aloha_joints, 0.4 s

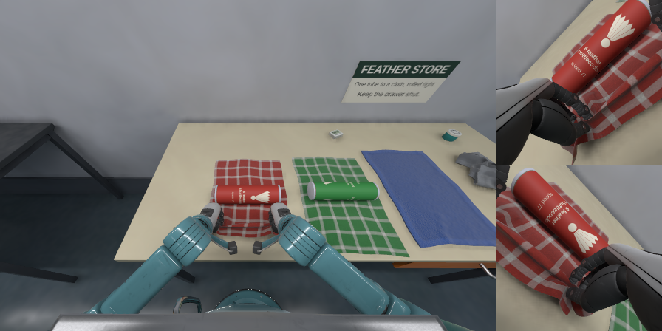R joints 11 19 -49 131 -13 -95 49, 349 -88 837, -1 0 -100, 100 0 -1, 0, tips 19 42 123, 26 56 125, 5 55 124. L joints 7 19 -44 132 -13 -93 45, 350 104 836, 0 1 -100, -100 -1 0, 0, tips 15 -45 122, 28 -52 124, 4 -54 125. Torso joints 319. Base. Head 0 49. Camera 142 0 1372, 66 0 -75, 0 -100 0
[0.118, 0.331, -0.765, 2.303, -0.234, -1.627, 0.784, 0.00, 0.015, -0.045, 0.122, 0.028, -0.052, 0.124, 0.004, -0.054, 0.125, 0.192, 0.335, -0.852, 2.279, -0.221, -1.665, 0.858, 0.00, 0.019, 0.042, 0.123, 0.026, 0.056, 0.125, 0.005, 0.055, 0.124, 0.319, 0.000, 0.000, 0.000, 0.002, 0.851]

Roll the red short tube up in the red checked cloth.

[0.194, 0.296, -0.733, 2.329, -0.201, -1.705, 0.736, 0.00, 0.019, -0.070, 0.109, 0.019, -0.037, 0.117, 0.004, -0.045, 0.120, 0.262, 0.299, -0.818, 2.303, -0.188, -1.736, 0.810, 0.00, 0.019, 0.067, 0.109, 0.020, 0.039, 0.116, 0.005, 0.048, 0.120, 0.319, 0.000, 0.000, 0.000, 0.003, 0.851]
